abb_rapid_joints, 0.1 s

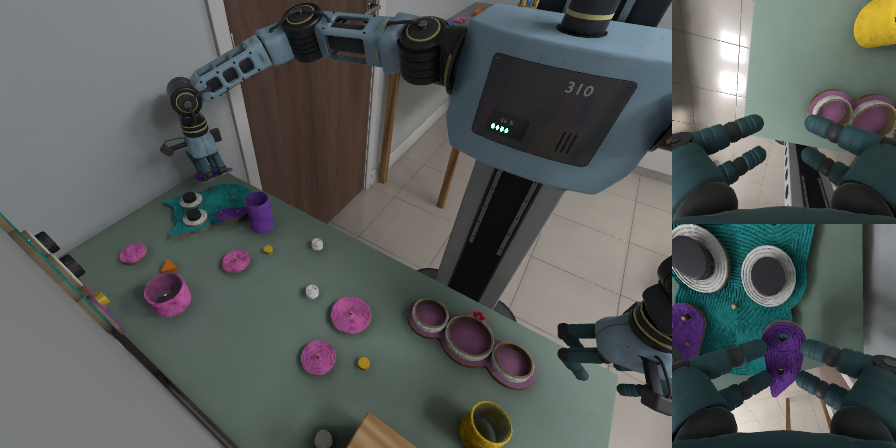R joints 65 90 -86 65 -80 71 -101, 342 -665 51, 0 1 -100, -27 -96 0, 28, tips 19 -22 109, 19 22 108, -19 19 109, -19 -20 109. L joints 98 70 -110 134 -97 79 -13, 348 231 102, 0 0 -100, 23 -97 0, 35, tips 18 26 110, 19 -26 110, -19 -25 110, -19 26 110. Torso joints 669. Base. Camera 729 43 618, -56 -42 -72, -60 80 -1
T_ROB_R: MoveAbsJ [64.8,90.4,-85.9,65.2,-80.4,71.1,-101.1], vmax, fine, tool0;
T_ROB_R: g_MoveTo 28.5;
T_ROB_R: Set_thumb [18.6,-22.3,108.7];
T_ROB_R: Set_index [18.6,22.3,108.4];
T_ROB_R: Set_middle [-18.6,19.4,109.1];
T_ROB_R: Set_ring [-18.6,-20.2,109.5];
T_ROB_L: MoveAbsJ [98.1,70.3,-110.3,133.6,-96.9,79.0,-13.3], vmax, fine, tool0;
T_ROB_L: g_MoveTo 35.1;
T_ROB_L: Set_thumb [18.4,25.7,110.3];
T_ROB_L: Set_index [18.6,-25.6,109.9];
T_ROB_L: Set_middle [-18.6,-25.4,110.1];
T_ROB_L: Set_ring [-18.6,25.6,109.9];
Set_torso [668.9];
Set_base [0.0,0.0,0.0];

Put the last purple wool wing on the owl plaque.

T_ROB_R: MoveAbsJ [64.4,90.1,-86.3,65.0,-80.3,70.2,-101.0], vmax, fine, tool0;
T_ROB_R: g_MoveTo 24.7;
T_ROB_R: Set_thumb [18.6,-20.7,107.4];
T_ROB_R: Set_index [18.6,20.2,107.4];
T_ROB_R: Set_middle [-18.6,13.7,105.4];
T_ROB_R: Set_ring [-18.6,-15.7,106.6];
T_ROB_L: g_MoveTo 34.4;
T_ROB_L: Set_thumb [18.4,25.4,110.0];
T_ROB_L: Set_index [18.6,-26.1,109.8];
T_ROB_L: Set_middle [-18.6,-25.7,110.3];
T_ROB_L: Set_ring [-18.6,25.3,109.6];
Set_base [-0.1,0.1,0.0];
